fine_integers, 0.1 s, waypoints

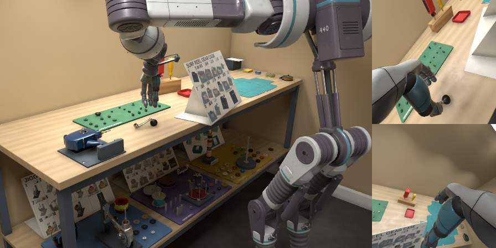R 598 68 567, 0 0 -100, 100 0 0, 119, tips 21 -14 152, 30 130 154, 6 130 155. L 456 472 99, -25 6 -97, -97 0 25, 66, tips 21 -14 153, 34 -101 154, 9 -101 155. Base. Camera -923 989 584, 83 -42 -37, -44 -90 3
59752,6764,56659,22228,22190,18,11900,2132,-1359,15191,2994,12958,15361,575,13025,15452,45625,47216,9945,21030,-21167,-3374,6647,2120,-1426,15307,3408,-10099,15435,940,-10127,15456,0,0,0

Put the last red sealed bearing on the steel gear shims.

59718,6757,56669,22214,22209,13,11900,2124,-1353,15192,2996,12954,15362,572,13022,15453,44907,48844,8671,22048,-22773,-111,6602,2137,-1487,15305,3403,-10027,15433,934,-10103,15451,-42,31,6
